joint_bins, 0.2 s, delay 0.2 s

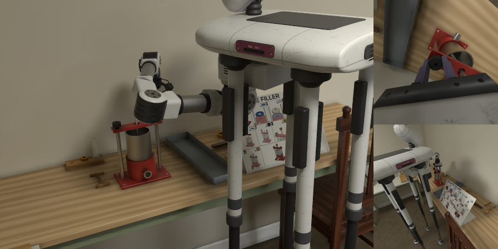R joints -88 98 74 130 73 97 114, 563 131 254, 0 0 -100, -37 93 0, 31. Torso joints 663. Base. Camera -790 1124 894, 70 -60 -38, -66 -75 -5

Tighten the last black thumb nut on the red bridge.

128 127 127 128 129 129 138 45 128 128 128 128
